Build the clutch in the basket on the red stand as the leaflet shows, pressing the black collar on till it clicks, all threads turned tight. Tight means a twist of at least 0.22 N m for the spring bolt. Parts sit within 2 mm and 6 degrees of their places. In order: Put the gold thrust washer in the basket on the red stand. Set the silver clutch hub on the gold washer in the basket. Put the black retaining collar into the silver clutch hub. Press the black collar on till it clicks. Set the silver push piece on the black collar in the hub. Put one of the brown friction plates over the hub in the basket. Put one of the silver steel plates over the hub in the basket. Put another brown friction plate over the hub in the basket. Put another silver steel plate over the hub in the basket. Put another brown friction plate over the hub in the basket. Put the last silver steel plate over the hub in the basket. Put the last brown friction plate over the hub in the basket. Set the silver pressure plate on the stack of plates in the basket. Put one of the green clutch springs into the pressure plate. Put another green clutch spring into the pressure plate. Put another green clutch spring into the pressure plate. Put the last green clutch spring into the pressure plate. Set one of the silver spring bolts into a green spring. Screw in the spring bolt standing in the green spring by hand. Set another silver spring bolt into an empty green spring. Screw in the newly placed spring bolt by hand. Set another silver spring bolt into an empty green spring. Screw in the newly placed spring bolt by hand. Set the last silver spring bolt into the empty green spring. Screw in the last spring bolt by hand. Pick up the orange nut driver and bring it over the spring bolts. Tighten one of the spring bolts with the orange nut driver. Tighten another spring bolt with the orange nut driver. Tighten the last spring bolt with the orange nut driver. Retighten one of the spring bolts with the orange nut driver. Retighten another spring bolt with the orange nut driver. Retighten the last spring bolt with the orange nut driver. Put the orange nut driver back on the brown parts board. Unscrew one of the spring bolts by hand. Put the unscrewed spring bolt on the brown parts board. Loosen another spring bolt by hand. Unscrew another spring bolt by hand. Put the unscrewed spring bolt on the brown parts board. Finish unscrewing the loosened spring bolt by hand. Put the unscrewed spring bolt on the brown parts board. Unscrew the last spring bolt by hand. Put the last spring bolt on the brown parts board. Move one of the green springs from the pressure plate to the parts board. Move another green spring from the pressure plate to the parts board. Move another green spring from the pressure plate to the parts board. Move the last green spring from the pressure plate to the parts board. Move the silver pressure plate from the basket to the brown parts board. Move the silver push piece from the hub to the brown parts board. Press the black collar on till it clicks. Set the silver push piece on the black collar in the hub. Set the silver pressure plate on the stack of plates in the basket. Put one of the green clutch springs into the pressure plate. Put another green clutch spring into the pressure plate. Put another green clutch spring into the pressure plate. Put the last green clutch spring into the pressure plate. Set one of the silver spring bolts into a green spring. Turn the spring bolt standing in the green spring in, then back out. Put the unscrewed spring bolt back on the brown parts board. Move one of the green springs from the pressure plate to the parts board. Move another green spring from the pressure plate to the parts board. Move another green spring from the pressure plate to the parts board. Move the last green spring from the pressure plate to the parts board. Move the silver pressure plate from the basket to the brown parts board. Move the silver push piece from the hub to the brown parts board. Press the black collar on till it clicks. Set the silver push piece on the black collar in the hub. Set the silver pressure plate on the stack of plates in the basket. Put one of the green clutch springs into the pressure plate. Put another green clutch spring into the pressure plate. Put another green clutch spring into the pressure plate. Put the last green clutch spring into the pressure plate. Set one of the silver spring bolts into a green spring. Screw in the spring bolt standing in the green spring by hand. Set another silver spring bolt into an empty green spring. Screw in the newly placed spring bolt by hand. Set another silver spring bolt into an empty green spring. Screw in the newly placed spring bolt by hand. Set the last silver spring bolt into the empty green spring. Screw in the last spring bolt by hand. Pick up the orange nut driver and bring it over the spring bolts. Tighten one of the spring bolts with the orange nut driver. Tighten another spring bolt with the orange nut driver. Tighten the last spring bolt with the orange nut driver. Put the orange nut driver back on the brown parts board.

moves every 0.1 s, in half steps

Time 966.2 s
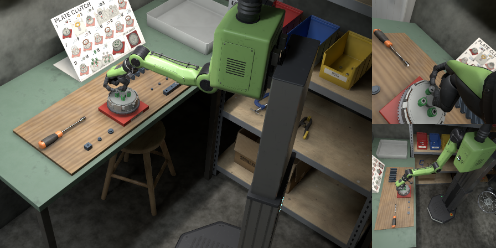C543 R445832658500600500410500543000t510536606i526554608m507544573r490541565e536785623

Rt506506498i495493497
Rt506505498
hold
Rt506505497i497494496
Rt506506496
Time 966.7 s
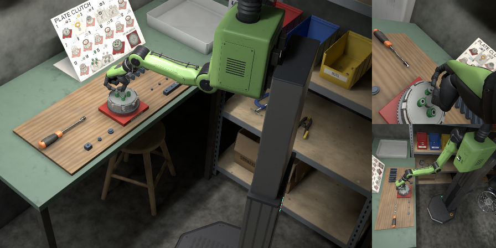C543 R444832658500600500410500543000t512537607i523554609m507544573r490541565e535785623

Rt507506496
Rt507506496i498494496
Rt507506496
hold
Rt504497500i500502500
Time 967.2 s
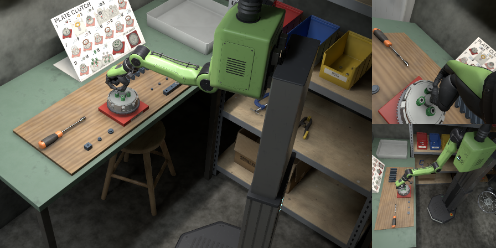C543 R445833658500600500410500543000t516537606i519553608m507544573r490541565e536785623

Ri499505501
Rt504495500i499507501
Rt501497500i500505500
Rt496499500i504502500
Rt491501500i508498500
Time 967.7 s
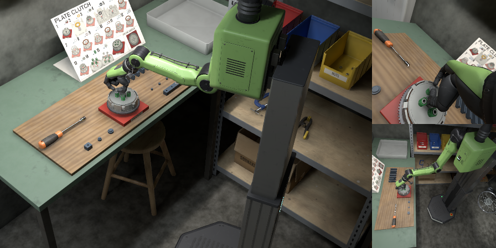C543 R445833657500600500410500543005t518532606i519560608m507544573r490541565e535785623

Rt489502500i508496500
Rt493503500i504496500
Rt500505500i500494499
Rt505508498i496492497
Rt507509497i495491496
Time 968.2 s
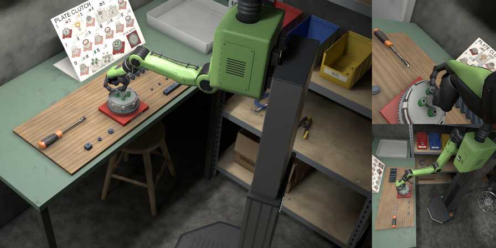C543 R445832658500600500410500543000t510537606i526553608m507544573r490541565e536785623

Rt506505498
Ri496494496
Rt507505497
Ri496494496
Rt507506496
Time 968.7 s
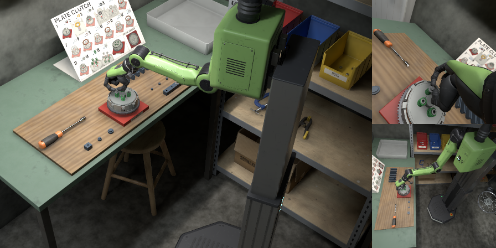C543 R445832658500600500410500543000t513536607i524554609m507544573r490541565e535785623

Rt506507496i496493495
Rt506507496
Ri499493496
Ri501494497
Rt502499499i500502500
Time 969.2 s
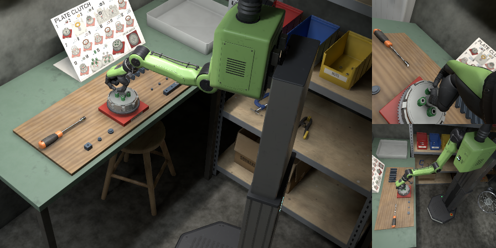C543 R445832658500600500410500543000t518535607i519554608m507544573r490541565e536785623

Rt502498499i499505500
Ri499506500
Rt497498500i502504500
Rt493500500i507500500
Rt490501500i509497500
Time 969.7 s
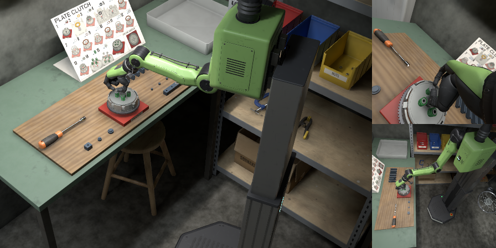C543 R445833658500600500410500543004t516533606i521560608m507544573r490541565e536785623

Rt492502500i506496500
Rt497504500i501495499
Rt503507499i497492498
Rt506509498i495491497
Rt506506498
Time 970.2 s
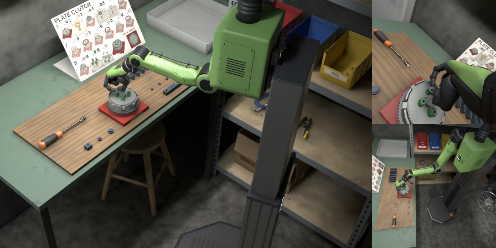C543 R444832658500600500410500543000t510538606i526553608m507544573r490541565e535785623

hold
Rt506505497
Rt507505497
Rt507505496i496494495
Rt508506496
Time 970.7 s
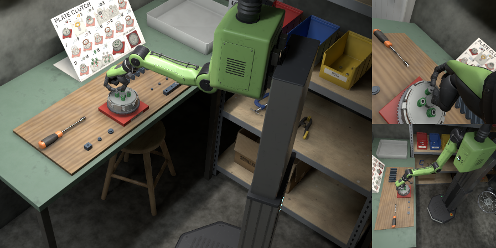C543 R444832658500600500410500543000t512537607i524553609m507544573r490541565e535785623

Ri496494496
Rt507506496
hold
Rt504497500i500502501
Ri499506501
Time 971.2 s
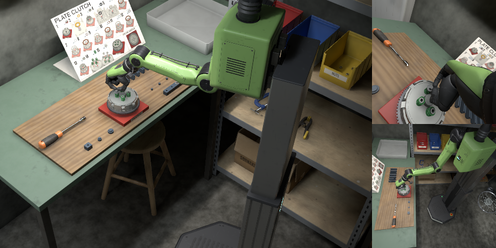C543 R445833658500600500410500543000t516537606i519553608m507544573r490541565e536785623

Rt504496500i499507501
Rt500498500i500505500
Rt495499500i505501500
Rt490501500i508498500
Rt490502500i508496500
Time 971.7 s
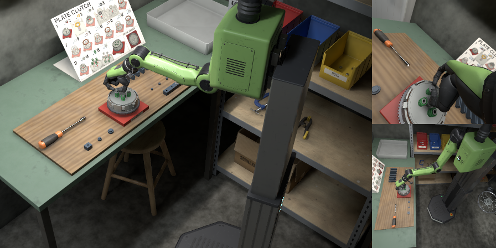C543 R445833658500600500410500543003t514533606i523559609m507544573r490541565e536785623

Rt495503500i504496499
Rt501505499i499494498
Rt505508498i495491497
Rt506508498i495491497
Rt506505498i496494497
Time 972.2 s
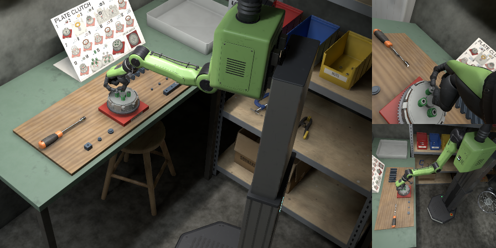C543 R444832658500600500410500543000t510537606i525553609m507544573r490541565e535785623

Ri496494496
Rt507505497
hold
Rt507506496i497494495
Rt507506496i497494496
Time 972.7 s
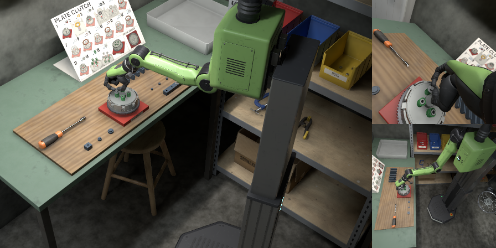C543 R444832658500600500410500543000t513536606i523554609m507544573r490541565e535785623

Rt507507496
hold
Rt506506497i500494497
Rt504497500i498504500
Rt504496500i498506500
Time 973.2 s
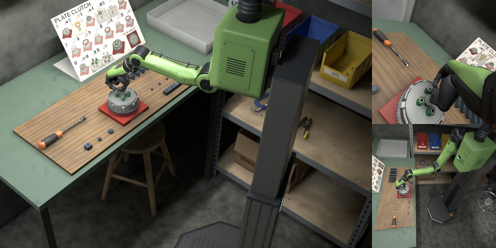C543 R445833658500600500410500543000t516536606i519553608m507544573r490541565e536785623

Rt503496500
Rt497498500i503503500
Rt492500500i507500500
Rt490502500i509497500
Ri506496500
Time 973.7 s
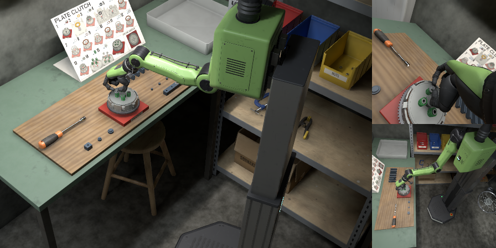C543 R445833658500600500410500543003t512533606i525558608m507544573r490541565e536785623

Rt498504499i501494499
Rt503507499i496492498
Rt506509498i495491497
Rt506505499
Rt506505498i496494496
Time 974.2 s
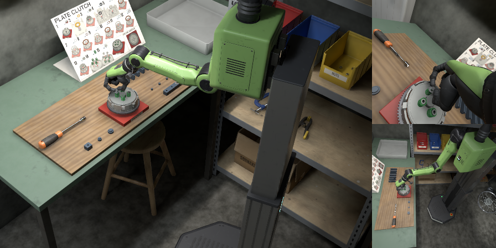C543 R444832658500600500410500543000t511538606i526552609m507544573r490541565e535785623

Rt506505497
Rt507505497i495494495
hold
Rt507506496i496494495
Rt506507496
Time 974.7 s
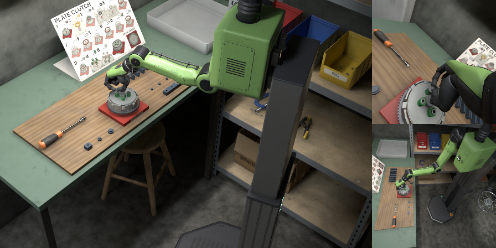C543 R445832658500600500410500543000t515535607i522554609m507544573r490541565e535785623

Rt506508496
hold
Rt503499499i498501500
Rt503498499i498505500
hold
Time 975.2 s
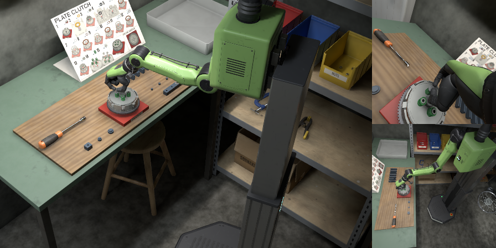C543 R445832658500600500410500543001t519534606i519556608m507544573r490541565e536785623

Rt498498500i501504500
Rt493499500i505501500
Rt490501500i509498500
Rt491502500i508497500
Rt496503500i503495499
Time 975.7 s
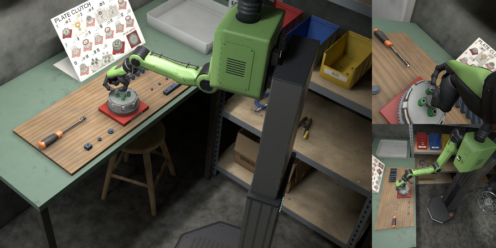C543 R445833658500600500410500543002t510534606i527558608m507544573r490541565e536785623

Rt502506499i498493498
Rt506509498i495491497
Rt506507498i495492497
Rt506505498
Ri496494496
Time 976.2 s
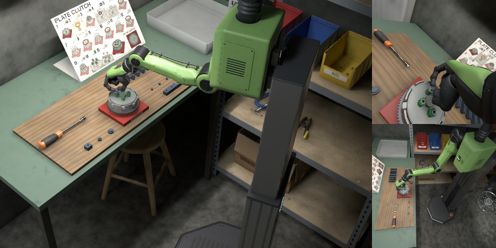C543 R444832658500600500410500543000t511537607i525553609m507544573r490541565e535785623

Rt506505497
Rt507505497
Ri497494496
Rt507506496
Rt507506496i497494496
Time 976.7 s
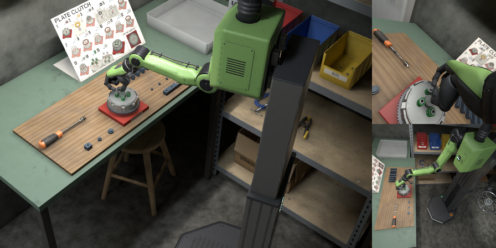C543 R445832658500600500410500543000t514537606i521554609m507544573r490541565e535785623

hold
Rt504498500i498501500
Rt504497500i499504500
Rt504495500i499507501
Rt502497500
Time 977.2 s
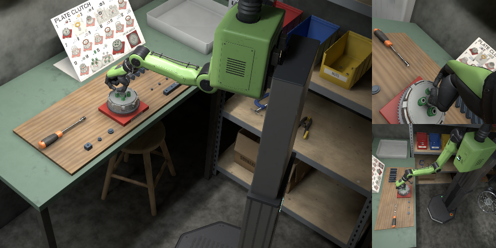C543 R445833658500600500410500543002t519534606i518557608m507544573r490541565e536785623

Rt496499500i504502500
Rt491501500i508498499
R500500502t490502500i509496500
Rt493503500i504496500
Rt500505499i500494499
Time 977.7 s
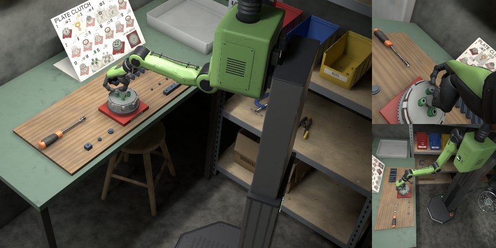C543 R445833658500600500410500543001t509534606i527556608m507544573r490541565e536785623

Rt505508498i496492497
Rt506509498i495491497
Rt506505499i496494497
Rt506505498
Ri496494495
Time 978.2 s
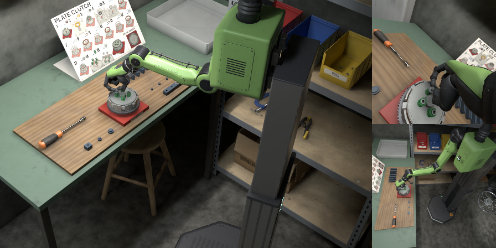C543 R444832658500600500410500543000t511538607i525553609m507544573r490541565e535785623

Rt507505496i496494495
hold
Rt508506496i497494496
hold
hold
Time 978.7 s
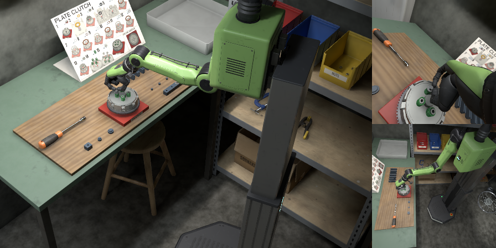C543 R445832658500600500410500543000t515537606i521553608m507544573r490541565e536785623

Ri499494497
Rt504497500i498503500
Rt504496500i498506501
Rt504496500i499507501
Rt498498500i502504500
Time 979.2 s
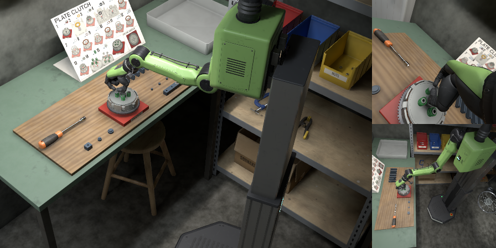C543 R445833658500600500410500543003t519533606i518558609m507544573r490541565e536785623

Rt493500500i507500499
Rt490501501i509497500
Rt492502500i506496500
Rt497504500i501495500
Rt503507499i497493498
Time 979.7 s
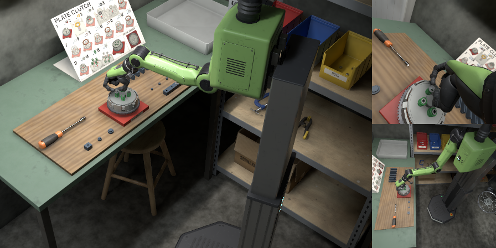C543 R445833658500600500410500543000t509535606i527555608m507544573r490541565e535785623

Rt506509498i495491497
Rt506506498
hold
Rt506505497i496494496
Rt507505496i496494495
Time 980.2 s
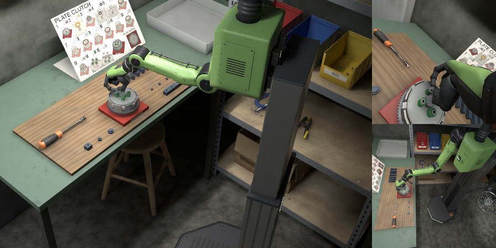C543 R444832658500600500410500543000t511537607i525553609m507544573r490541565e535785623

Ri496494495
Rt507506496i497494496
Rt507506496
hold
hold
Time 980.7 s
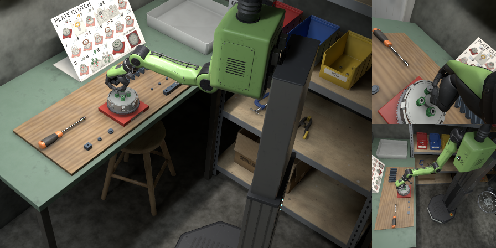C543 R445833658500600500410500543000t516537606i520553608m507544573r490541565e536785623

Rt504498500i499502500
Rt504497500i498505501
Rt504496500i498507501
Rt500498500i500505500
Rt495499500i505502500
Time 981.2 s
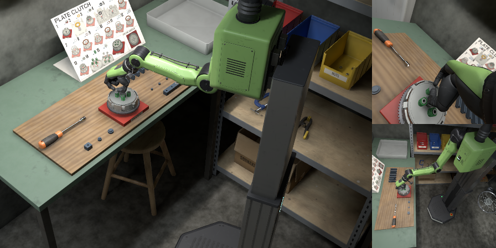C543 R445833658500600500410500543004t518533606i519559608m507544573r490541565e536785623

Rt491501500i509498500
Rt490502500i508496500
R500500500t494503500i503495499
Rt500506499i498493498
Rt505508498i495492497
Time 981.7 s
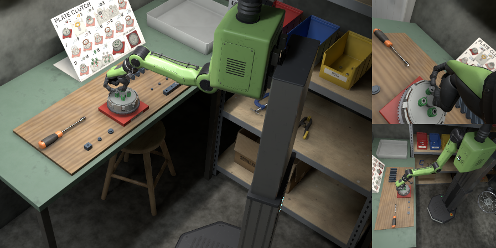C543 R444833658500600500410500543000t509537605i526553607m507544573r490541565e535785623

Rt506508498i495492497
Rt506505498i496494497
hold
Rt507505497
hold
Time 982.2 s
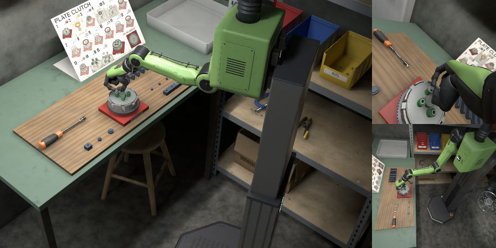C543 R444832658500600500410500543000t512537607i523553609m507544573r490541565e535785623

Rt506505497i498494496
hold
Rt506505496i498494496
Ri498494496
hold
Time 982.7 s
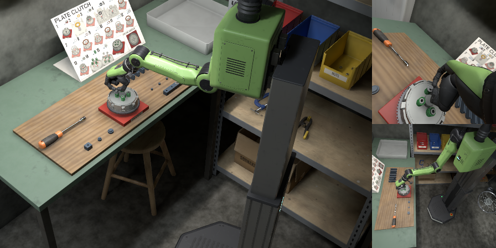C543 R445833658500600500410500543000t515537606i520553608m507544573r490541565e535785623

Rt503503498i500497498
Rt501499500i501503500
Rt501496500i502506500
Rt501495500
Ri499504500
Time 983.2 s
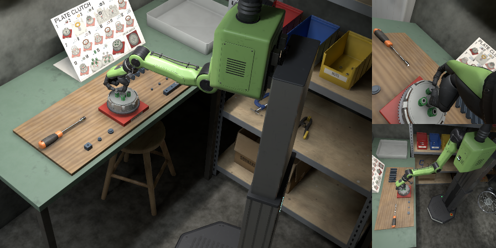C543 R445833658500600500410500543003t516533605i522559608m507544573r490541565e536785623

Rt501499500
Rt502500501i498501501
Rt499500500i501500500
Rt500499500i499501500r500499500
Rt501499501i498502500m500499501r500499501
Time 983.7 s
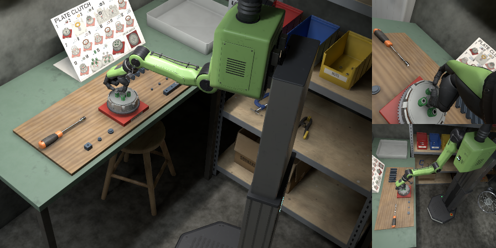C543 R445833658500600500410500543005t516532606i520560608m507544573r490541566e535785623

hold
Rt501504501i499495500
Rt500505500i500495500
Ri501494500
Rt500498500i501495500
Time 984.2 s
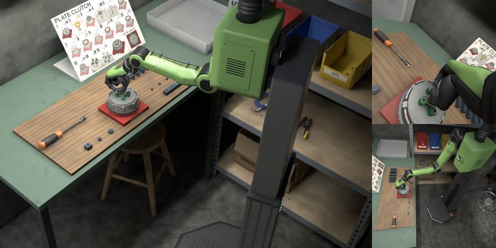C543 R445833658500600500410500543000t517535607i519556609m507543574r490540566e536785623

Rt500498499i500499499
Rt500501498i500498498m499500499r500500499
Rt500504498i500497498m500500497r500500497
hold
Rt501504499i501496499m500500497r500500497
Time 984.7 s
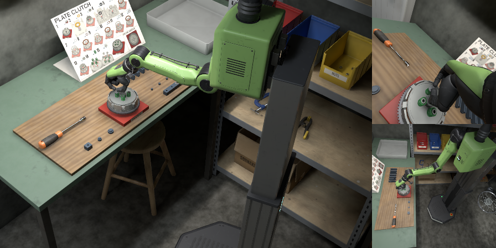C543 R445833658500600500410500543000t517534606i519555608m507544572r490540564e536785623

Ri501496498m500500497r500500497
Rt501505498i501495498m500500497
Rt501506497i501494497m500500497r500500497
Rt501507497m500500497
Ri501493496m500500497r500501497
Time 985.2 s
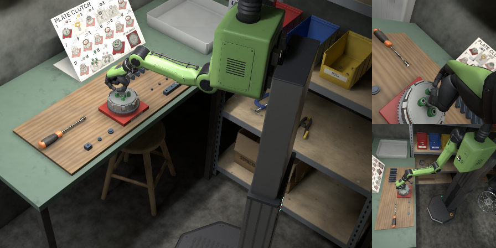C543 R445832658500600500410500543000t517534606i519554608m507544567r490541559e535785623

hold
Rm500500497r500501498
hold
Rm500501498r500501498
hold
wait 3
